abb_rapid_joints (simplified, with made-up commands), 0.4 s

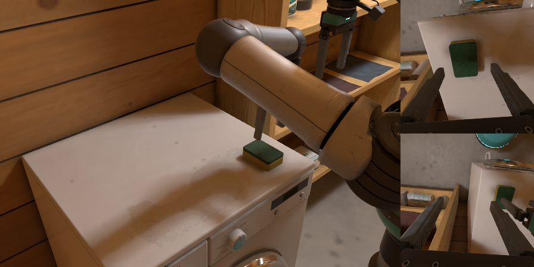R joints 110 56 -88 112 -72 103 -122, 354 -201 1092, 0 0 -100, 0 100 0, 80. L joints 107 12 -109 98 98 -72 84, 392 -39 965, 12 0 -99, 0 100 0, 80. Torso joints 244. Camera -123 608 1481, 65 -53 -55, -64 -77 -1
T_ROB_R: MoveAbsJ [110.3,56.5,-87.9,112.1,-72.1,103.2,-122.0], v10, fine, tool0;
T_ROB_R: g_MoveTo 80.0;
T_ROB_L: MoveAbsJ [107.2,11.9,-108.8,98.5,98.1,-72.4,83.8], v10, fine, tool0;
T_ROB_L: g_MoveTo 79.6;
Set_torso [243.6];

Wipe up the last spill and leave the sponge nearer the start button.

Stop;
